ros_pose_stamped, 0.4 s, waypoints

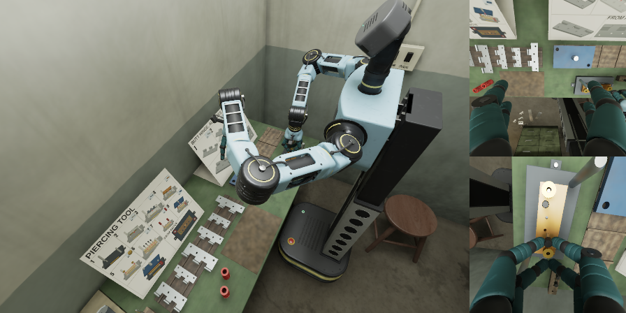R 283 -71 126, 0 -1 -100, 99 14 -1, 7, tips 19 -11 131, 19 12 131, -19 7 128, -19 -5 128. L 424 237 362, 0 0 -100, 0 -100 0, 112, tips 19 66 131, 19 -66 131, -19 -66 131, -19 66 131. Base. Camera 84 742 1002, 37 -54 -75, -87 -49 -8
right_pose: {position: {x: 0.2829, y: -0.0710, z: 0.1260}, orientation: {x: 0.657, y: 0.754, z: -0.005, w: 0.001}}
right_gripper: {position: 0.0068}
right_thumb: {thumb_x: 0.0185, thumb_y: -0.0107, thumb_z: 0.1305}
right_index: {index_x: 0.0186, index_y: 0.0122, index_z: 0.1305}
right_middle: {middle_x: -0.0186, middle_y: 0.0073, middle_z: 0.1283}
right_ring: {ring_x: -0.0186, ring_y: -0.0052, ring_z: 0.1282}
left_pose: {position: {x: 0.4243, y: 0.2367, z: 0.3623}, orientation: {x: -1.000, y: 0.000, z: 0.001, w: 0.001}}
left_gripper: {position: 0.1117}
left_thumb: {thumb_x: 0.0186, thumb_y: 0.0661, thumb_z: 0.1310}
left_index: {index_x: 0.0186, index_y: -0.0661, index_z: 0.1310}
left_middle: {middle_x: -0.0186, middle_y: -0.0661, middle_z: 0.1310}
left_ring: {ring_x: -0.0186, ring_y: 0.0661, ring_z: 0.1310}
base: {forward: 0.0000, left: 0.0000, turn_left: 0.000}

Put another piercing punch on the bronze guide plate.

right_pose: {position: {x: 0.2774, y: -0.0459, z: 0.1045}, orientation: {x: 0.648, y: 0.761, z: 0.000, w: -0.002}}
right_gripper: {position: 0.0000}
right_thumb: {thumb_x: 0.0185, thumb_y: -0.0038, thumb_z: 0.1277}
right_index: {index_x: 0.0186, index_y: 0.0010, index_z: 0.1261}
right_middle: {middle_x: -0.0186, middle_y: 0.0020, middle_z: 0.1262}
right_ring: {ring_x: -0.0186, ring_y: -0.0009, ring_z: 0.1262}
left_pose: {position: {x: 0.4242, y: 0.2370, z: 0.3622}, orientation: {x: -1.000, y: 0.000, z: 0.001, w: 0.000}}
base: {forward: -0.0002, left: -0.0001, turn_left: 0.000}
